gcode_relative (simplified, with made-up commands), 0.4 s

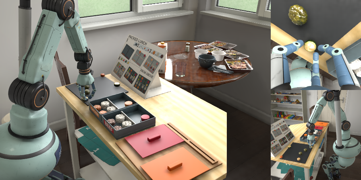R 189 326 35, 0 1 -100, 57 -82 -1, 36, tips 0 -47 147, 13 7 146, -14 8 146. Base. Camera 196 -1033 752, 18 88 -45, 98 -20 0

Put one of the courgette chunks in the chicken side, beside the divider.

G91 G1 X0.5 Y-0.7 Z-8.5 A0.0 B0.0 C0.0 S36.1
